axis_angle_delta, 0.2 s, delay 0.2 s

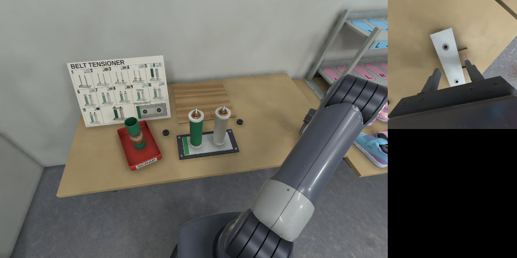R 460 -450 45, -1 0 -100, -69 -73 0, 62. Base. Head -8 51. Camera 16 141 729, 62 -9 -78, -14 -99 0

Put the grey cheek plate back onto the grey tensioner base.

position: 0.0 0.2 -0.3; rotation: -0.20 -0.04 -0.98 0.2
base: 0.0 0.0 0.0
head: -0.1 -0.1
